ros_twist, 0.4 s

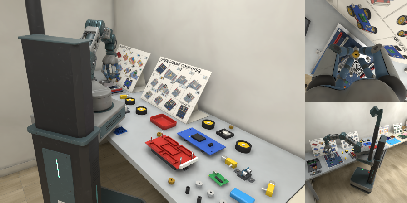R 647 243 82, 0 0 -100, -64 -77 0, 28, tips 0 -24 157, 24 0 157, 0 24 158, -23 0 157. Base. Camera -762 -521 558, 88 27 -39, 32 -95 5

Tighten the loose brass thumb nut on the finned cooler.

twist: {linear: {x: 0.002, y: -0.001, z: 0.000}, angular: {x: 0.01, y: 0.01, z: 2.12}}
gripper: {position: 0.029}
thumb: {thumb_x: 0.000, thumb_y: 0.000, thumb_z: 0.000}
index: {index_x: 0.000, index_y: 0.000, index_z: 0.000}
middle: {middle_x: 0.000, middle_y: 0.000, middle_z: 0.000}
ring: {ring_x: 0.000, ring_y: 0.000, ring_z: 0.000}
cmd_vel: {linear: {x: 0.000, y: 0.000}, angular: {z: 0.000}}
